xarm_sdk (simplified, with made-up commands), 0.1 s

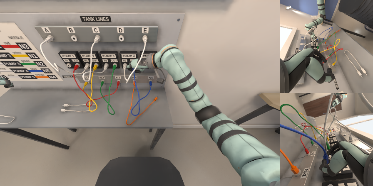R 533 36 1073, 50 30 -81, -1 94 35, 4, tips 15 27 91, 15 49 92, 6 38 52. L 347 443 1146, 46 12 -88, -26 97 0, 12, tips 15 -22 91, 15 -57 92, 5 -36 62. Base. Head 0 43. Camera 138 2 1367, 64 0 -77, 0 -100 0
right.set_servo_cartesian([533.0, 36.0, 1073.3, 156.9, 28.1, 169.2])
right.set_gripper_position(40)
right.move_thumb(14.9, 27.0, 90.6)
right.move_index(15.2, 48.9, 92.4)
right.move_middle(5.6, 37.8, 52.4)
left.set_servo_cartesian([346.8, 443.4, 1146.4, -180.0, 28.2, -165.2])
left.set_gripper_position(130)
left.move_thumb(14.7, -21.7, 90.6)
left.move_index(14.6, -57.0, 91.6)
left.move_middle(5.5, -36.3, 62.0)
base.move(0.0, 0.0, 0.0)
head.move(0.0, 42.9)

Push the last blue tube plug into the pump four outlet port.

right.set_servo_cartesian([539.7, 34.9, 1080.9, 156.9, 28.1, 169.2])
right.set_gripper_position(0)
right.move_thumb(16.1, 40.0, 83.6)
right.move_index(18.1, 36.2, 84.8)
right.move_middle(5.6, 37.3, 53.1)
left.set_servo_cartesian([346.7, 443.6, 1146.3, -180.0, 28.2, -165.2])
left.set_gripper_position(133)
left.move_thumb(14.9, -21.6, 90.6)
left.move_index(14.4, -57.6, 92.2)
left.move_middle(4.7, -37.1, 61.4)
base.move(0.0, 0.2, 0.0)
